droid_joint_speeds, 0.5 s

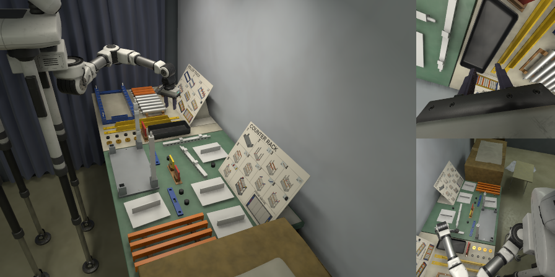R joints -58 96 92 111 91 86 86, 723 35 173, 8 7 -99, -65 76 0, 42. Torso joints 679. Base. Camera 307 -1364 908, 36 76 -55, 92 -39 6

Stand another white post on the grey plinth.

[0.40, -0.18, 0.04, -0.56, -0.24, 0.07, 0.70, 0.62, 0.000, 0.000, 0.000, 0.000]
